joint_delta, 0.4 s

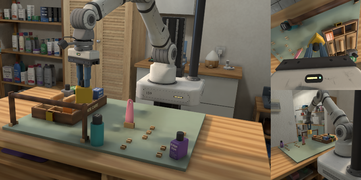R joints 14 38 77 0 65 1, 666 -155 185, 0 0 -100, -27 -96 0, 22. Torso joints 527. Base. Camera 1525 320 440, -92 -30 -27, -32 95 5

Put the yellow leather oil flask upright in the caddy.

R595512443499544657496 B500500500
